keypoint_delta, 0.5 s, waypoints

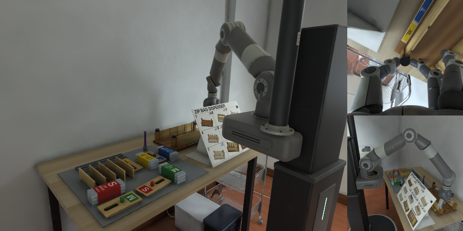R 254 389 1410, 0 100 1, -96 -1 30, 21, tips 0 -24 175, 30 97 175, 0 21 178, -30 97 176. Base. Camera 493, 0 24 97, 100 -2 0

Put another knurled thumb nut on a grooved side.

R500501499466500486538500513t500507497i500498501m500487496r500498501
